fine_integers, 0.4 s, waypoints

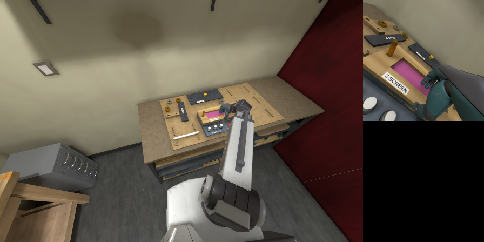R 599 -211 938, 2 0 -100, 98 21 2, 46, tips 15 17 122, 21 78 123, 3 78 123, -12 78 120, -28 79 107. Base. Camera 27 163 1658, 60 -6 -80, -9 -100 0
59931,-21083,93796,19638,24269,159,4593,1496,1723,12203,2128,7797,12308,348,7835,12321,-1225,7815,11988,-2785,7950,10689,0,0,0

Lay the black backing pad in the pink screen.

59946,-21081,94221,19642,24272,160,4864,1496,1373,12253,2128,8247,12308,400,8038,12319,-1223,7569,11939,-2784,7927,10688,0,6,-1
